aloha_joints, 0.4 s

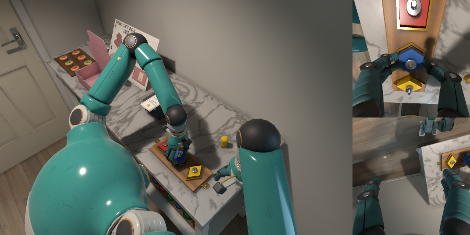R joints 154 99 -82 117 131 -114 -31, 330 -299 1141, 0 0 -100, 0 100 0, 126, tips 0 -75 146, 12 74 147, -12 74 147. L joints 151 47 -109 126 -65 58 105, 345 29 912, 0 0 -100, 98 19 0, 45, tips 0 31 145, 12 -31 146, -12 -31 147. Torso joints 389. Base. Camera 89 -449 1702, 33 61 -72, 85 -52 -6
[2.637, 0.828, -1.900, 2.198, -1.129, 1.014, 1.836, 0.36, 0.000, 0.031, 0.145, 0.012, -0.031, 0.146, -0.012, -0.031, 0.147, 2.689, 1.732, -1.435, 2.046, 2.289, -1.995, -0.543, 1.00, 0.000, -0.075, 0.146, 0.012, 0.074, 0.147, -0.012, 0.074, 0.147, 0.389, 0.000, 0.000, 0.000]

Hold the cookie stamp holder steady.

[2.623, 0.817, -1.912, 2.201, -1.154, 0.995, 1.851, 0.24, 0.000, 0.015, 0.141, 0.012, -0.017, 0.143, -0.012, -0.018, 0.144, 2.689, 1.731, -1.435, 2.046, 2.289, -1.995, -0.543, 1.00, 0.000, -0.075, 0.146, 0.012, 0.074, 0.147, -0.012, 0.074, 0.147, 0.389, 0.000, 0.000, 0.000]
